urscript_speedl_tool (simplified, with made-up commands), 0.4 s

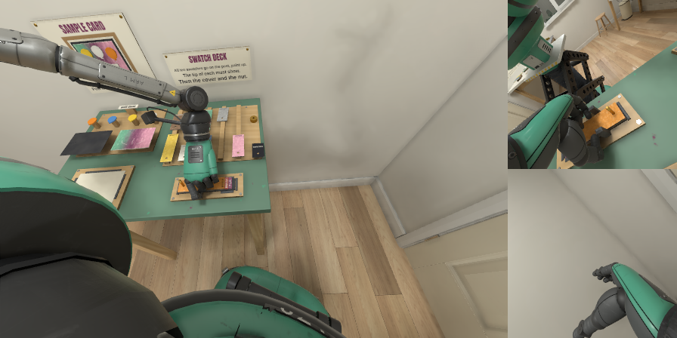R 285 -10 270, -48 4 88, 87 -11 48, 96, tips 15 -12 123, 21 106 124, 4 106 125, -13 107 122, -28 104 102. L -167 431 247, -3 100 0, -5 -1 100, 19, tips 17 -23 107, 17 -69 108, 6 -45 64, -10 -42 57, -21 -41 52. Base. Head 23 47. Camera 1245, -5 82 57, 100 6 0

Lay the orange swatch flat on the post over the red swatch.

right: speedl(in_tool([0.000, 0.000, 0.000, 0.00, 0.00, 0.00]), a=5)
right: rq_move(0)
right: set_thumb([0.000, 0.000, 0.000])
right: set_index([0.000, 0.000, 0.000])
right: set_middle([0.000, 0.000, 0.000])
right: set_ring([0.000, 0.000, 0.000])
right: set_little([0.000, 0.000, 0.000])
left: speedl(in_tool([0.000, 0.000, 0.000, 0.00, 0.00, 0.00]), a=5)
left: rq_move(189)
left: set_thumb([-0.001, 0.014, 0.000])
left: set_index([0.000, -0.014, 0.000])
left: set_middle([0.000, 0.000, 0.005])
left: set_ring([0.001, 0.003, 0.003])
left: set_little([-0.001, 0.002, 0.003])
set_base([0.000, 0.000, 0.000])
set_head([0.00, 0.00])
